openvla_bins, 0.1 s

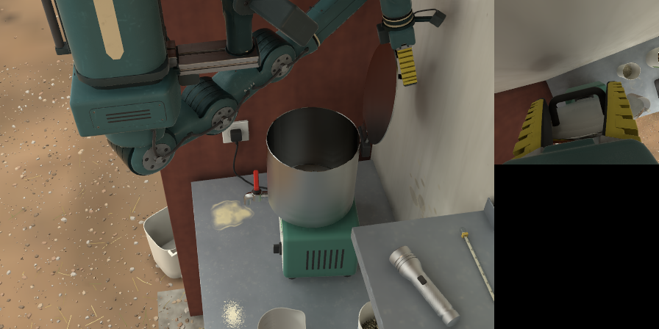R 365 -222 1458, 28 66 70, 2 72 -69, 86. Base. Camera 1553, -4 -69 -72

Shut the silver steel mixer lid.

128 128 128 128 128 128 128 128 128 128
